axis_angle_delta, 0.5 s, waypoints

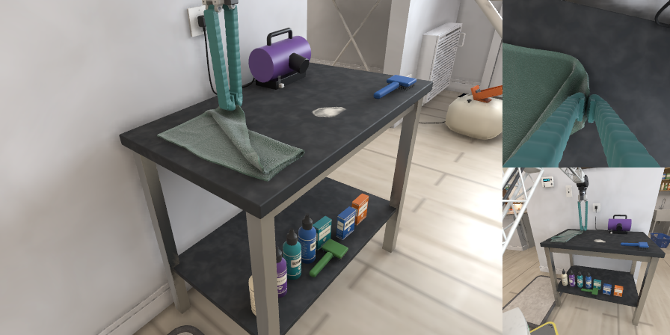R 817 640 836, 0 0 -100, 77 -64 1, 4. Camera -186 582 1202, 86 1 -51, -3 -100 -7

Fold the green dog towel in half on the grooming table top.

position: -2.9 5.8 5.3; rotation: 0.00 0.01 -1.00 18.8; gripper: 0.3
